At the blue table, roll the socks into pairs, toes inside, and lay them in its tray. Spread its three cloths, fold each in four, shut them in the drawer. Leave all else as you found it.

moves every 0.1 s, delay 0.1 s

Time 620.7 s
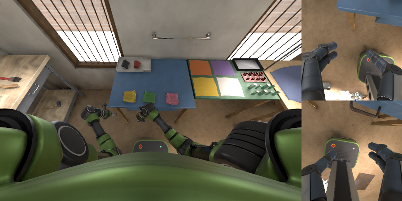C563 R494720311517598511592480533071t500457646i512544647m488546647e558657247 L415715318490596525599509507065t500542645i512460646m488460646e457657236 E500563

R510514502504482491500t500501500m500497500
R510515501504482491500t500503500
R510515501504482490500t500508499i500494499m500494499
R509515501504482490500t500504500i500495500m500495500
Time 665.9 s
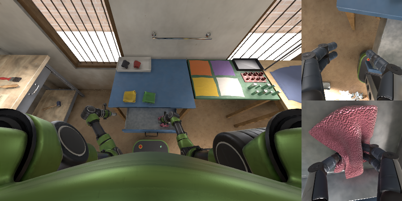C563 R540761313509600500600491499035t500475645i512527646m488527646e562657241 L415715318490596525599509507065t500542645i512460646m488460646e457657236 E500563

hold
Ri500499500
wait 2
R500502498500500499500t500499500
R499502498500500498500t500497500i500501500m500501500
Rt500494500i500503500m500503500
Rt500494500m500503501
Rt500492500i500506501m500506501
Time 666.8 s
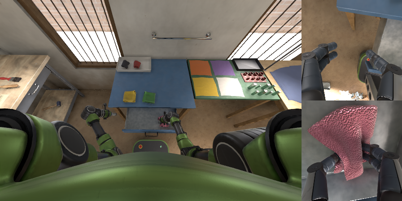C563 R540761313511599500599489499038t500473645i512528646m488528646e562657241 L415715318490596525599509507065t500542645i512460646m488460646e457657236 E500563

R501502499499500502500t500493500i500506501m500506501
Rt500491500i500509501m500510501
R501502499500500502500t500492500i500508501m500509501
R501502498t500491500i500510501m500511501
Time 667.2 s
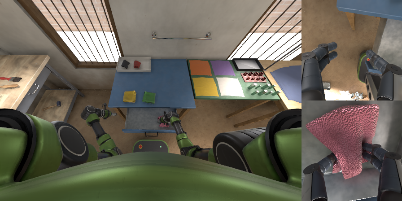C563 R540761313510599500599490499051t500464645i512533646m488533646e562657241 L415715318490596525599509507065t500542645i512460646m488460646e457657236 E500563

Rt500492500i500510500m500510500
R501502498500500502500t500493500i500509500m500510500
Rt500492499i500509499m500510499
Rm500507500
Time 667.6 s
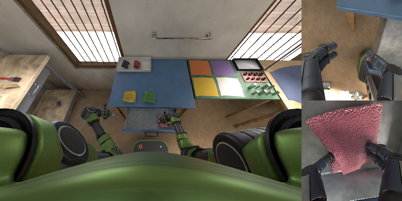C563 R540761313509600500600491499071t500455645i512543647m488543646e562657241 L415715318490596525599509507065t500542645i512460646m488460646e457657236 E500563

Rt500494500i500507500m500507500
Ri500505500
R501501498500500502500t500495500i500506500m500506500
Rt500497500i500504500m500504500
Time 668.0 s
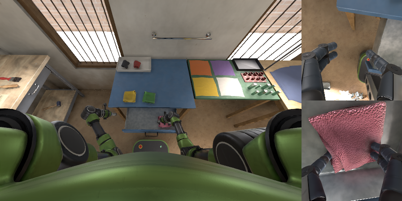C563 R540761313509600500600491499085t500449645i512551646m488551646e562657241 L415715318490596525599509507065t500542645i512460646m488460646e457657236 E500563

Rt500499500
Rt500501500i500499500m500499500
Rt500500501
hold
R501499499t500497501i500501501m500501501
R500497499500500502500t500497500i500502501m500502501
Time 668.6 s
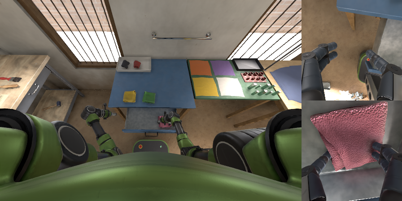C563 R540761313507600500600493500090t500447646i512553646m488553646e562657241 L415715318490596525599509507065t500542645i512460646m488460646e457657236 E500563

R500494499t500495500i500504501m500504501
R501491499
R501488499t500496500i500505500m500505500
R501485499t500498500m500504500
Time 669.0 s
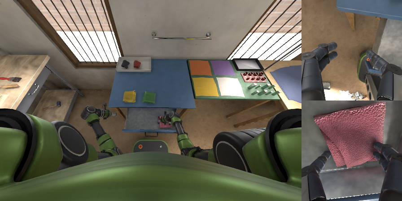C563 R540759313506600500600494499098t500442646i512557647m488557647e562657240 L415715318490596525599509507065t500542645i512460646m488460646e457657236 E500563

R500484499i500502500m500502500
R500488498
Ri500499500m500499500
hold
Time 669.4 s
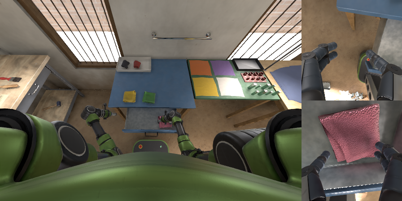C563 R533751320506600500600494497102t500440646i512560647m488560647e553653243 L408711328490596525600509505065t500542645i512460646m488460646e448653244 E500563

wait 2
R499500499t500501500
Rt500505500i500497500m500497500
R498500498t500504500i500496500m500496500
R498500498t500504500i500496500m500496500
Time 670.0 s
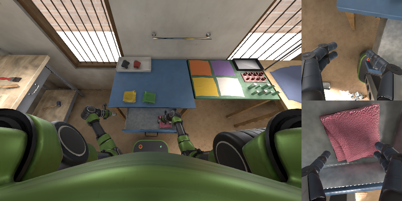C563 R533750319506600500600494497098t500443646i512557647m488558647e553653243 L408711328490596525600509505065t500542645i512460646m488460646e448653244 E500563

R498500497500499499500t500504500i500496500m500496500
R498500497t500504500i500496500m500496500
R498501497t500504500i500496500m500496500
R497501497t500504500i500492500m500492500
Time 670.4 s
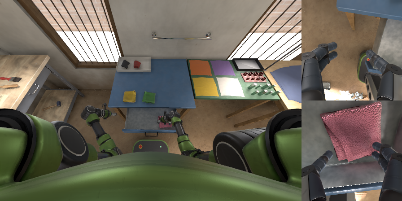C563 R532751319507600500600493498088t500447646i512553647m488553647e554653243 L408711328490596525600509505065t500542645i512460646m488460646e448653244 E500563

R497501497500500499500t500504500i500495500m500496500
R497500497t500508500i500492500m500493500
R497500497500499499500t500505500i500495500
R497500497t500508500i500492500m500492500
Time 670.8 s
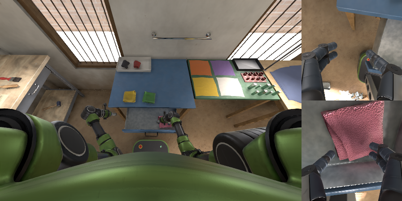C563 R531751318508600500600492498075t500454646i512545647m488546647e554653243 L408711328490596525600509505065t500542645i512460646m488460646e448653244 E500563

R497501497500499499500t500505500i500495500m500495500
R497501496t500508500i500492500m500492500
R497501496t500505500i500495500m500495500
R497500496500500499500t500508500i500492500m500492500
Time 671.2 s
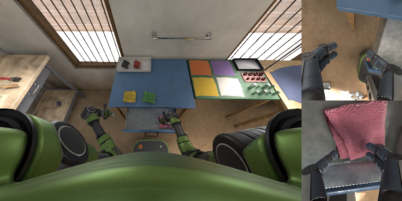C563 R537755310509600500600491502060t500461646i512538647m488539647e563657236 L415715318490596525599509507065t500542645i512460646m488460646e457657236 E500563

R497500497t500505500i500495500m500495500
R497500497500499499500t500505500i500495500m500492500
R497500497t500505500i500495500
R497500497t500506500i500495500m500495500
